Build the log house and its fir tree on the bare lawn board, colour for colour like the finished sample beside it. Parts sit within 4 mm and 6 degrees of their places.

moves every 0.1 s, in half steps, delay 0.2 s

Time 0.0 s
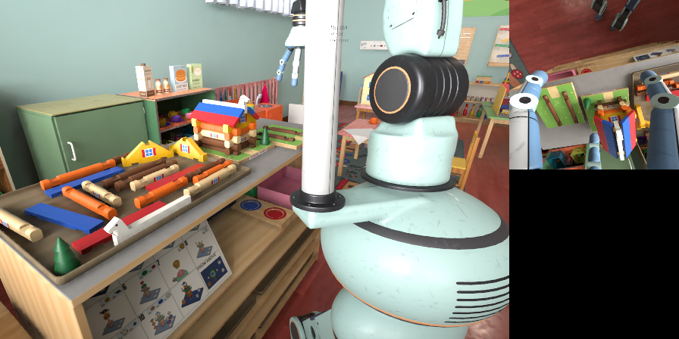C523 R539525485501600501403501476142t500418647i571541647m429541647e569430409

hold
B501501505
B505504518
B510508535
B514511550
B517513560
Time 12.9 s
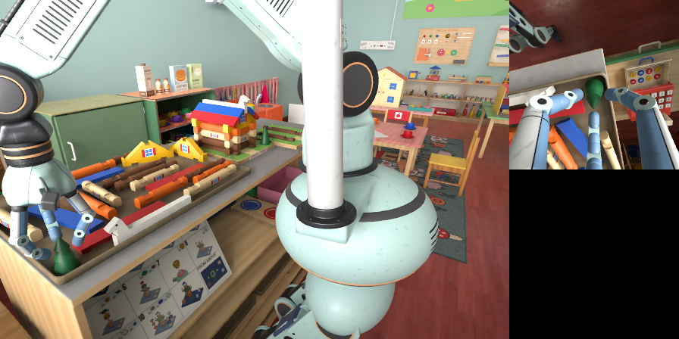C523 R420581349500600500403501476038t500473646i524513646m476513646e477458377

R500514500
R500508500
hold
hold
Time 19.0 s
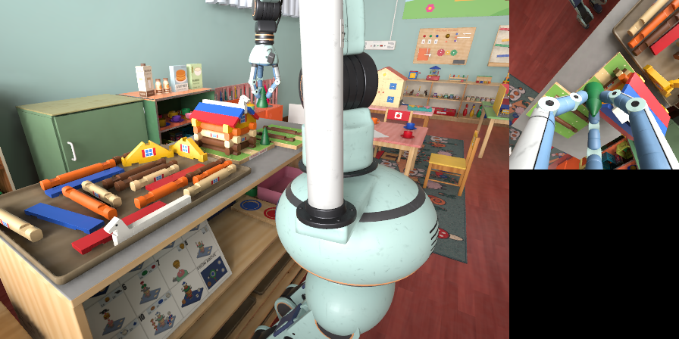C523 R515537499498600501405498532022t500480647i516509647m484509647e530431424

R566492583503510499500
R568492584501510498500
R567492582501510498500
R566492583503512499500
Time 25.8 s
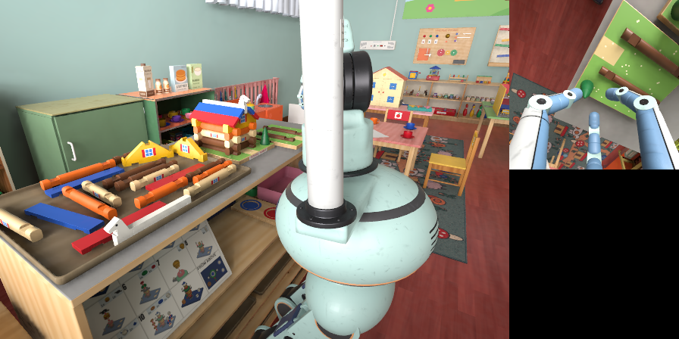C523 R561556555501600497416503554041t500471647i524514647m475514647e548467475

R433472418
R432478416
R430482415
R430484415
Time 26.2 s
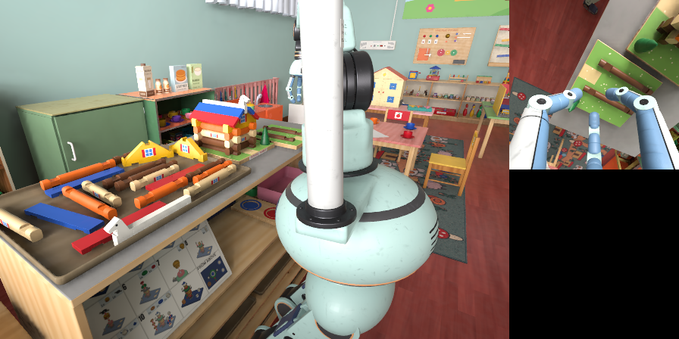C523 R546549538501600497416503554041t500471647i524514647m475514647e539450460

R429484416499498502500
R431484417
R432482416
R431482417500500500500
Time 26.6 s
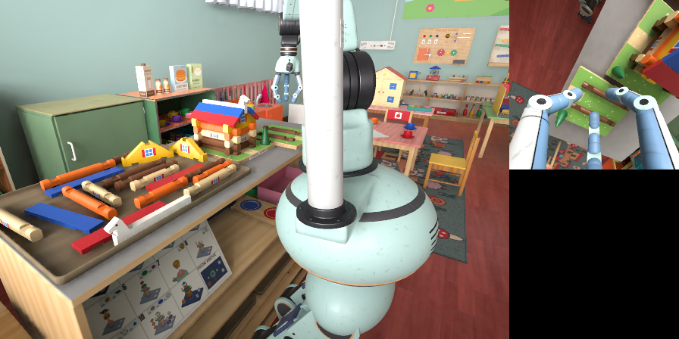C523 R531546519501600498416502554041t500471647i524514647m475514647e532439445

R431484417
R431484417
R433484418
R431484417
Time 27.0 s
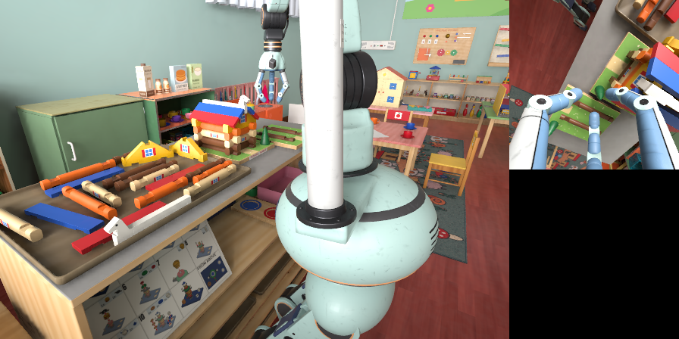C523 R514542498501600499416502554041t500471647i524514647m475514647e529432429

R429484416499498502500
R431484417
R431482417
R429482416
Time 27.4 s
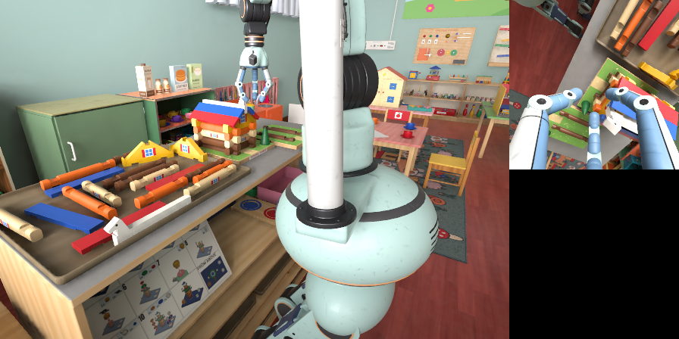C523 R500539482501600499415501553041t500471647i524514647m475514647e529429415

R429484416
R432484416500498500500
R434484417
R437484414
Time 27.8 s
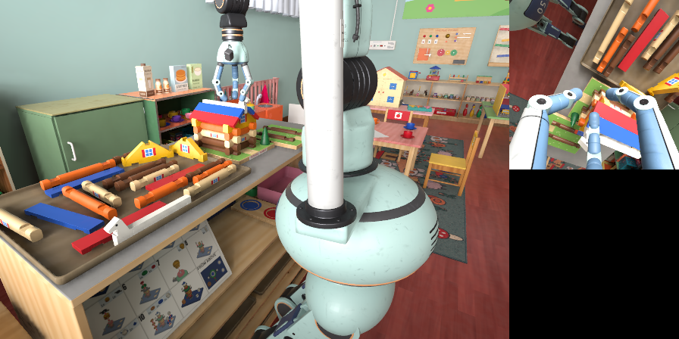C523 R485535463501600500415501553041t500471647i524514647m475514647e533427406

R439482410
R445482409
R447488405
R454512412
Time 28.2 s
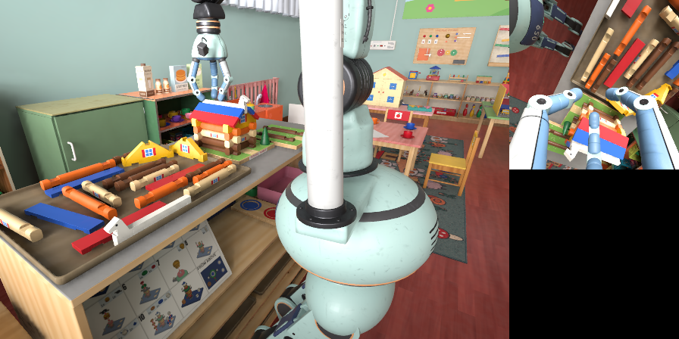C523 R471531440501600500415501552041t500471647i524514647m475514647e537426403

R462542423499498502500
R472572442
R482594461
R487608477500500500500
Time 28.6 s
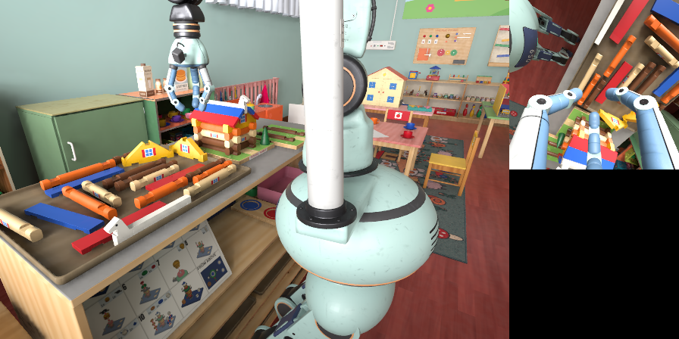C523 R464539426500600501414500552041t500471647i524514647m475514647e532427404

R491608486
R496608491
R498604495
R499590497
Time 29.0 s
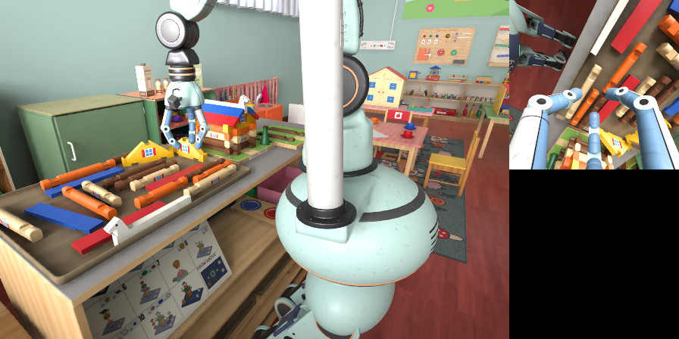C523 R462563422501600500414500551041t500471647i524514647m475514647e514432409

R498570499
R500548500
R500526500
R503512499
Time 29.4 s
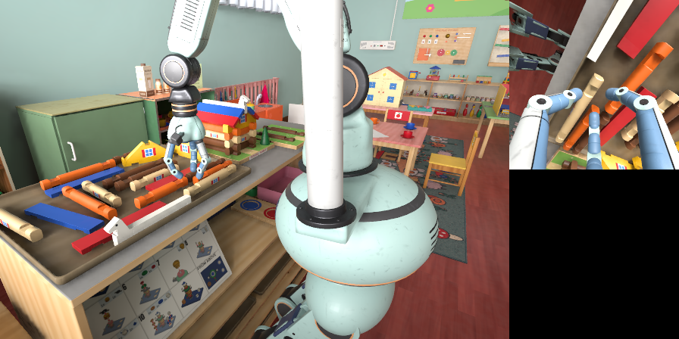C523 R462580421500600500414500551041t500471647i524514647m475514647e500439413

hold
R500500500
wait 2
R500502500
R500506500
hold
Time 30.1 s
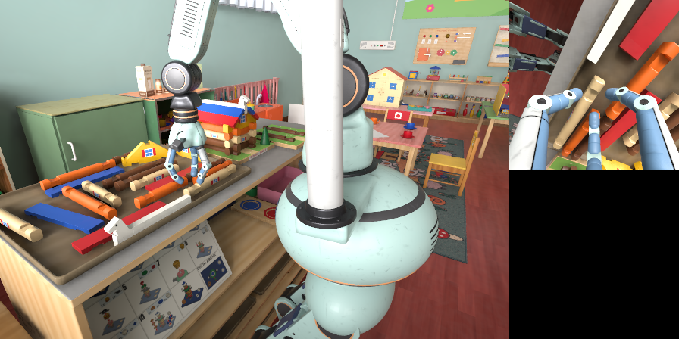C523 R462581421500600500414500551041t500471647i524514647m475514647e498440414

hold
hold
R497510501
R496522503
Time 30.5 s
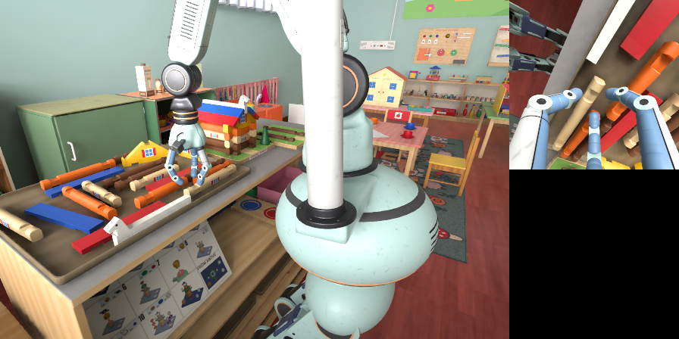C523 R462582421500600500414500551041t500471647i524514647m475514647e498440414

R496524503
R499522502
R500518500
R500514500
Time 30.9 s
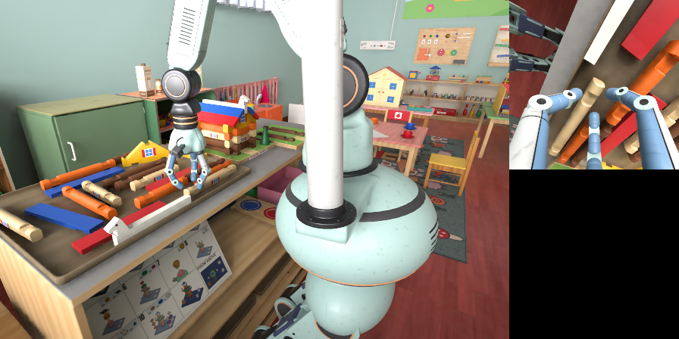C523 R462586422500600500414500551041t500471647i524514647m475514647e493443415

R500512500
R500512500
hold
hold
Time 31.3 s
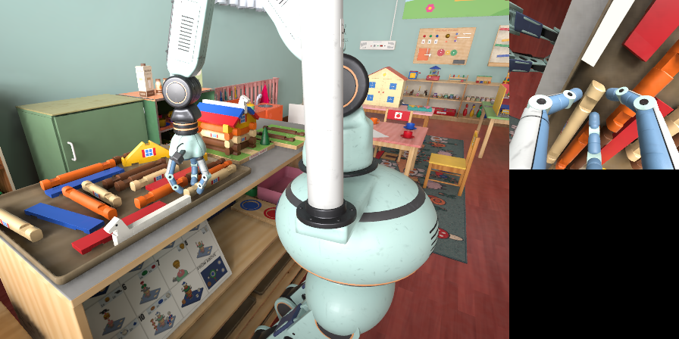C523 R462590422500600500414500551041t500471647i524514647m476515647e491445416

hold
Rt500515500i495497500m505497500
hold
hold
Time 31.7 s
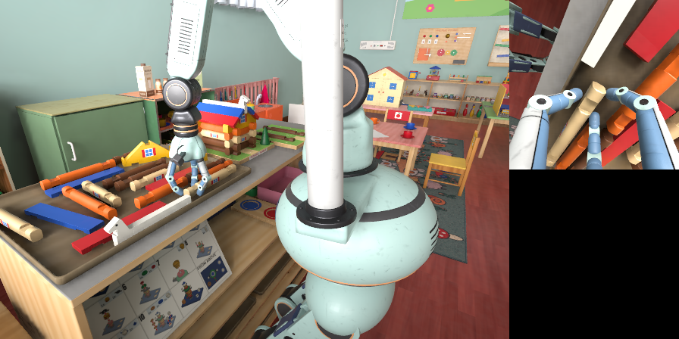C523 R462590422500600500414500551034t500477648i523513647m477514647e490445416

Rt500513497i496496499m503497499
Rt500518494i494493497m505494498
Rt500522492i493490496m506491497
Rt500524489i492486494m508488496
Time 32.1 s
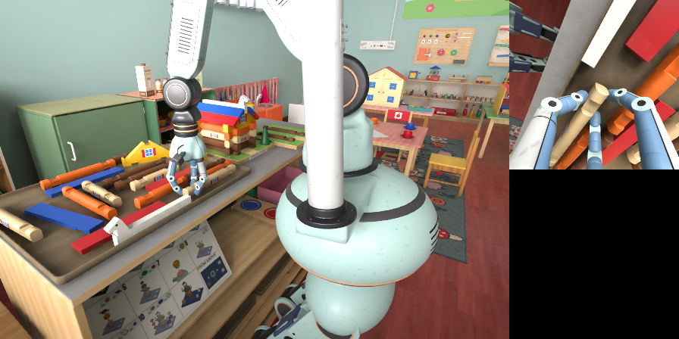C523 R462590422500600500414500551030t500483649i521516648m479515648e491445416

Rt500526485i491481492m509484494
Rt500527482i491478491m510481492
hold
hold
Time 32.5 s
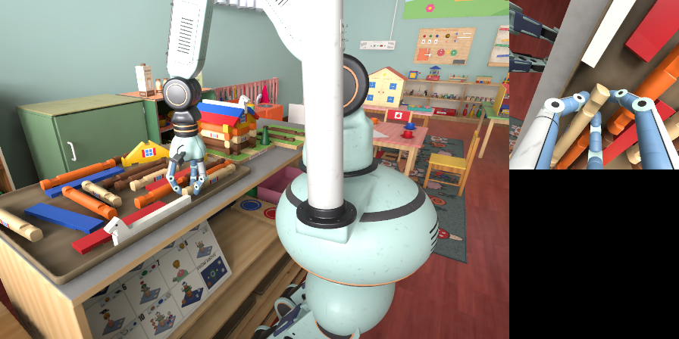C523 R462590422500600500414500551029t500484648i521516647m479515647e491445416

hold
R500488500
R500470500
R501448498
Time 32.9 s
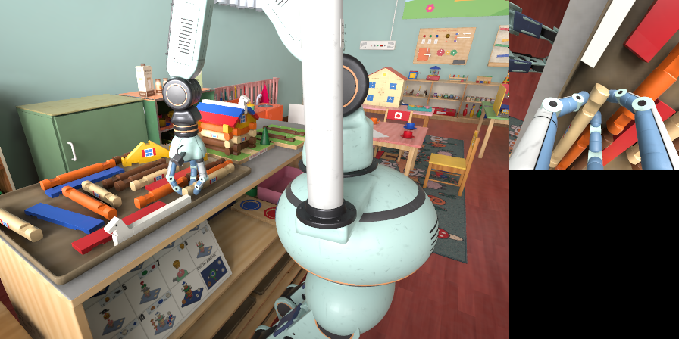C523 R462589422500600500414500551029t500483648i521515647m480515647e491445416

R500430500
R501418503
R499412506
R495416518
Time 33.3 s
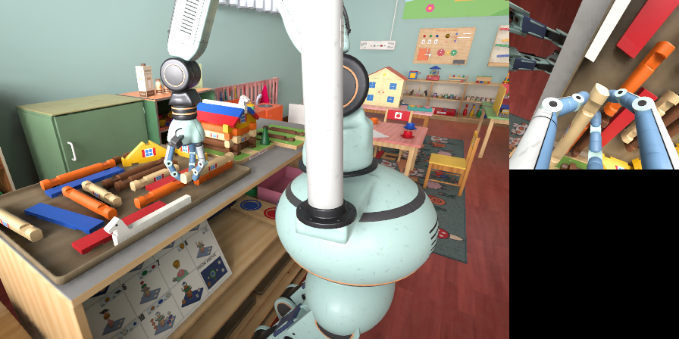C523 R462575422500600500414500551029t500483648i521515647m480515647e504436412

R489422533
R483436552
R478450566
R475462575500500500500
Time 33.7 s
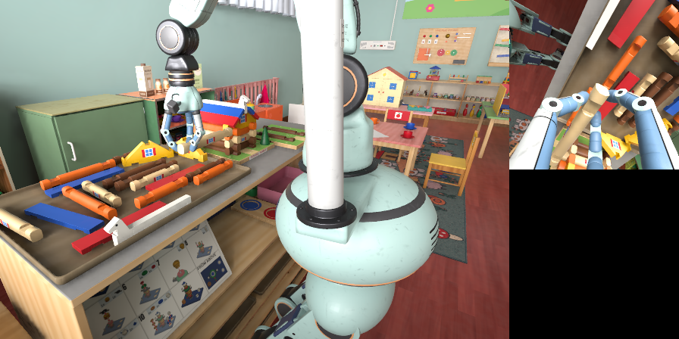C523 R460558429500600500414500551029t500483648i521515647m480515647e516431410

R475468580
R476472582
R474472582501500498500
R475472580
